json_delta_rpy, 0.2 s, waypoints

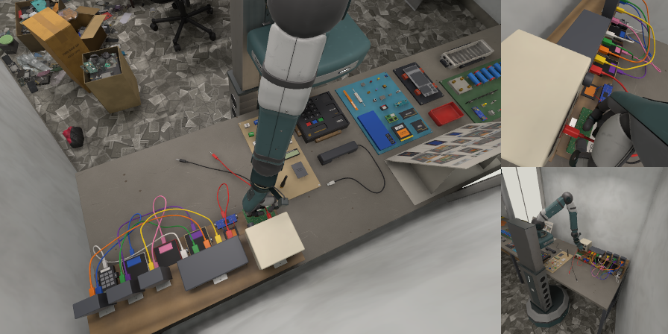R 397 -219 916, 36 43 -83, -12 -86 -50, 6, tips 17 32 107, 18 62 108, 6 43 73. Base. Camera 520 -355 1690, -33 18 -93, 40 92 3

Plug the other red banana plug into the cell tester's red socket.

{"arm": {"position": {"x": -13.2, "y": -0.1, "z": 18.7}, "rotation": {"roll": -0.3, "pitch": 1.6, "yaw": 3.0}, "thumb": {"thumb_x": 0.0, "thumb_y": 0.0, "thumb_z": -1.0}, "index": {"index_x": -0.6, "index_y": -0.2, "index_z": 0.5}, "middle": {"middle_x": 0.0, "middle_y": 0.0, "middle_z": 1.6}}, "base": {"forward": -0.1, "left": 0.0, "turn_left": 0.0}}
